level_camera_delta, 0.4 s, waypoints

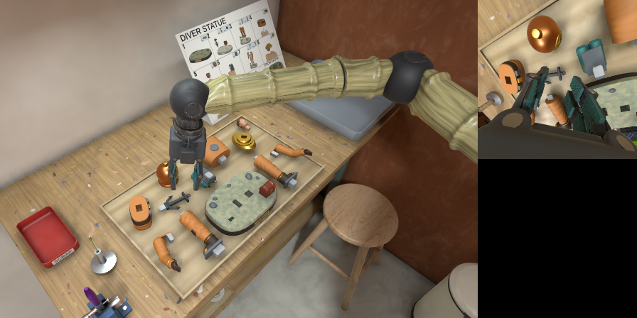R -115 639 532, -13 99 -10, 98 14 11, 43. Base. Camera 725, 2 73 69, 100 -3 0

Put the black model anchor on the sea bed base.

R504511504500559489503
